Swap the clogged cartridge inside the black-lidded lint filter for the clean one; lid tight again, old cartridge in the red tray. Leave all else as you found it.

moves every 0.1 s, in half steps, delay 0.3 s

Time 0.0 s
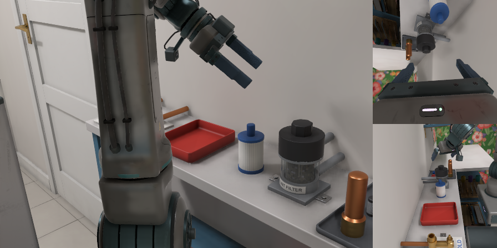C523 R529557445573565480531495595110e480495372

hold
R502500499504504499500
R503500497512510501500
R507502496526522502500
R510502492541536502500
R515504489551550500500
R518504486559560502500
R517506488563568503500
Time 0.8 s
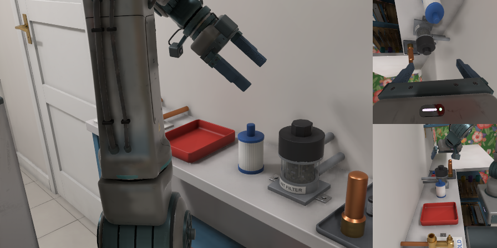C523 R530557444570568480542482589110e481495371

R518506486563572503500
R518504486561574505500
R518504486558576506500
R517504488554578507500
R517504488550580506500
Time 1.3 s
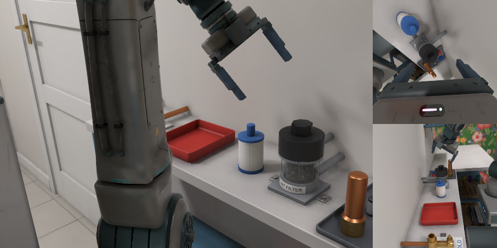C523 R535558440557580484581448528110e480495366

R518504486548582507500
R518504486545584509500
R518502486541586510500
R517502488536588511500
R517504488534588512500
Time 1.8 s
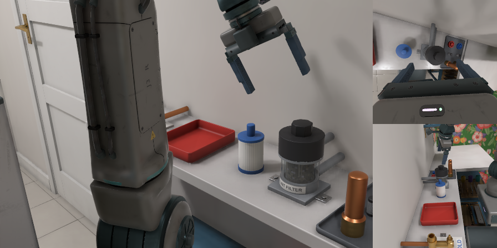C523 R540560436539592489567464435110e480495363

R518504486532588514500
R518502486527590515500
R518502486523592514500
R517504488519590515500
R516504485517590516500
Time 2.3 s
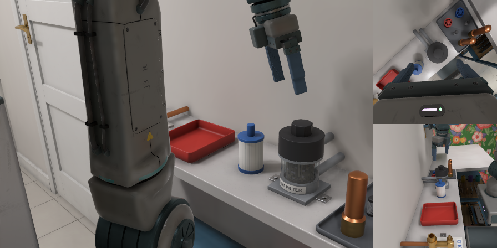C523 R544560433522597494503493400110e481495365

R515512489513580515500
R512522493507566514500
R510530494504548509500
R505538495503528505500
R501534496501512502500
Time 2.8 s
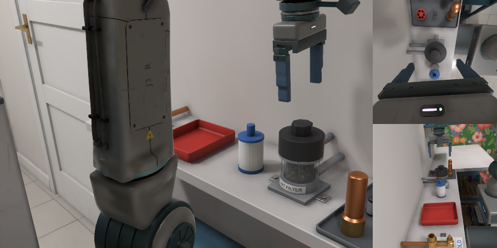C523 R549562430504600499430502429110e484495368

R500526498
R500514500
hold
hold
R500500500
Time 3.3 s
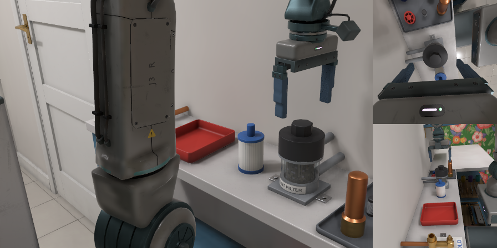C523 R550571429500600500418500443110e486495371

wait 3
R500508500
R500518502
R498532501
R498544500
R498552500
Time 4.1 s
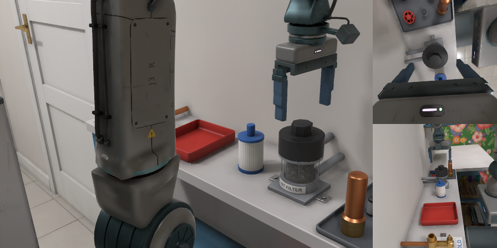C523 R550572429500600500418500443110e486495371

R500558500
R500552500
R500542500
R498528500
R498518500
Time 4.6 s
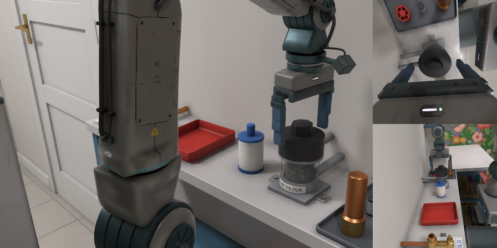C523 R549587429500600500418500443110e489496374

R500508500
hold
hold
R500500500500500500460
R500500500500500500460
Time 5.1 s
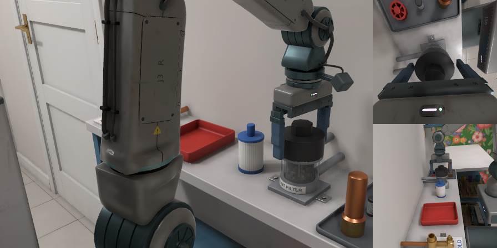C523 R549591429500600500418500443110e490496376

R500500500500500500460
R500500500500500500490
R500500500500494500490
R500500500500468500490
R500498500500434500500
R500498500500410500500
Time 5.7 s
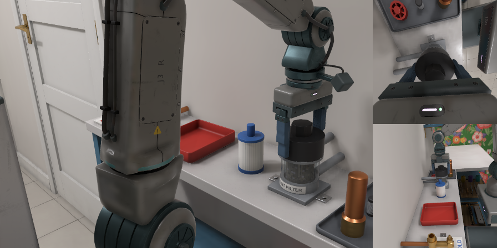C523 R549591430500600500418500443085e490496376

R500498500500398500500
R500498500500394500500
R500498500500394500500
R500498500500394500500
R500498500500394500500
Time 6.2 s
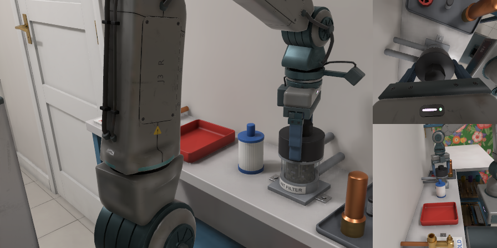C523 R549591429500600500466500406085e490496376

R500498500500394500500
R500498500500394500500
R500498500500394500500
R500498502500394500500
R500498502500394500500
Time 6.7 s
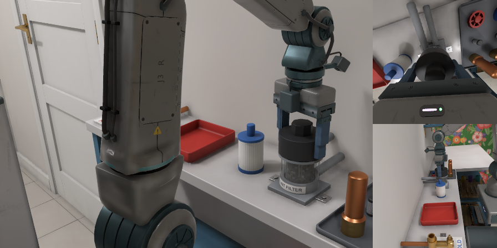C523 R549591429500600500561500421085e490496376

R500498502500394500500
R500498502500394500500
R500498502500394500500
R500498502500394500500
R498498501500394500500
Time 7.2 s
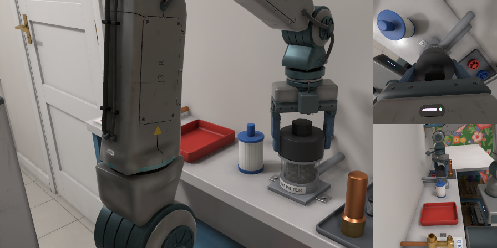C523 R549591429500600500600500508085e490496376

R498498501500394500500
R498498501500396500500
R498498501500404500500
R498498501500420500500
R498498500500452500500
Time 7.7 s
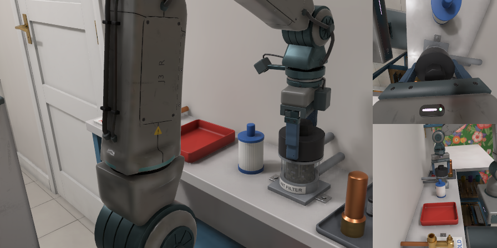C523 R550591429500600500547500588085e490496375

hold
hold
hold
R498500500500500500514
hold
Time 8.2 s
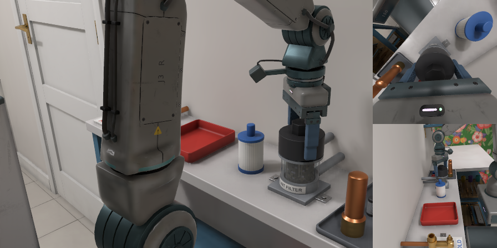C523 R550591429500600500491500600085e490496375

hold
hold
R500500500500520500500
R500500500500550500500
R500500500500578500500
